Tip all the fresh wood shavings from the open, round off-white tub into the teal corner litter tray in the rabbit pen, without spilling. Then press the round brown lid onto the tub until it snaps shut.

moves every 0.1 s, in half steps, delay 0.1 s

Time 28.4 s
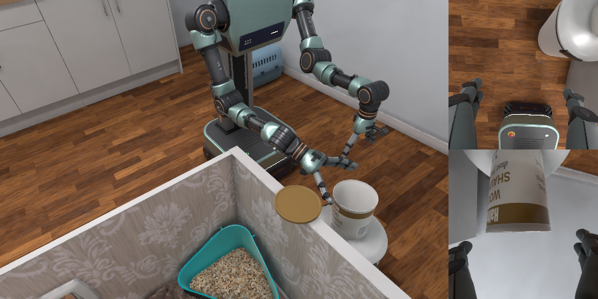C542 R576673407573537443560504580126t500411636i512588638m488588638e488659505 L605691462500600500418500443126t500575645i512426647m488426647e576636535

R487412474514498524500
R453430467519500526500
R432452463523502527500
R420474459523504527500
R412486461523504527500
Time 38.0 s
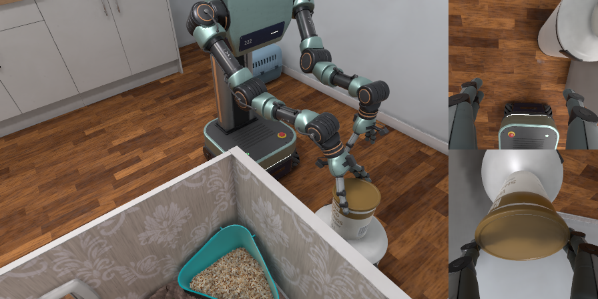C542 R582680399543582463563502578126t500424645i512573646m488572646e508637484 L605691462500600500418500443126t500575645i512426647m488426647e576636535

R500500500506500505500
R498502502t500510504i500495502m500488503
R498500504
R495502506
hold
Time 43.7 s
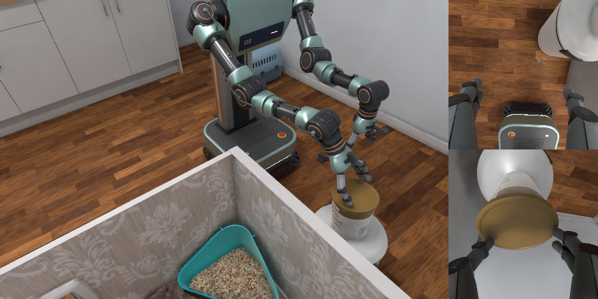C542 R582676399546583469563495578098t500441646i512556648m488556647e508635481 L606691462500600500418500443126t500575645i512426647m488426647e576636535

R493456507498500500500t500476495i500524497m500519499
R478440520492500495500t500489499i500516497
R460450536489500493500i500506498
R443464546487500491500t500503502i500499500
R432478553487500491500t500503501i500499500
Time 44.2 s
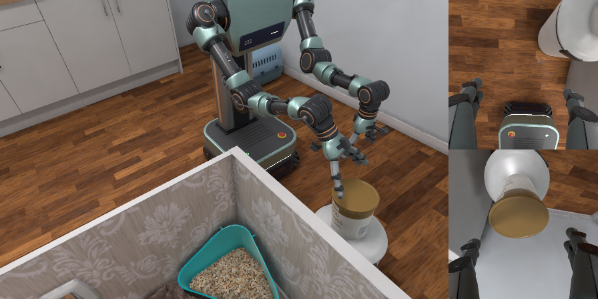C542 R576665405548580465563497578126t500421644i512576646m488576646e505641485 L606691462500600500418500443126t500575645i512426647m488426647e576636535

R434490553491500493500
R443498546492500495500t500501500
R456500536494500497500
R471500523496500498500
R485500512
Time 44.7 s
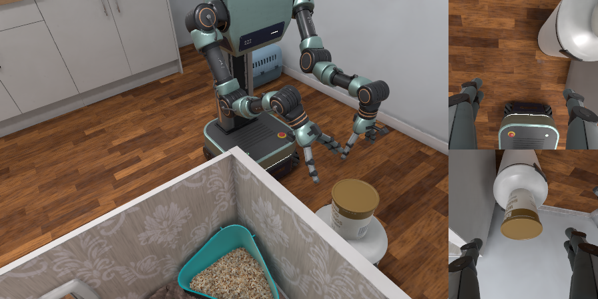C542 R561663416552575458563500578126t500423645i512576646m488576646e492656498 L605691462500600501418500443126t500575645i512426647m488426647e576636535

hold
R500498502
hold
hold
hold
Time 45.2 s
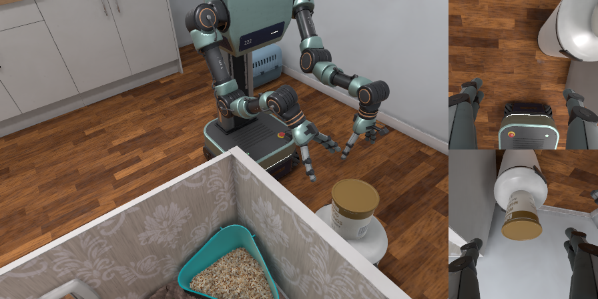C542 R560663417552574458563500578126t500423645i512576646m488576646e490657500 L605691462500600500418500443126t500575645i512426647m488426647e576636535

hold
hold
hold
hold
hold
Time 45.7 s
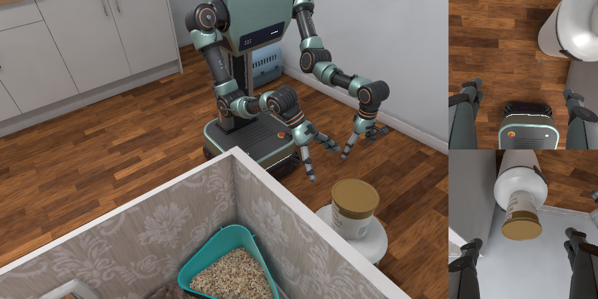C542 R560663417552574458563500578126t500423645i512576646m488576646e490657500 L605691462500600500418500443126t500575645i512426647m488426647e576636535

done
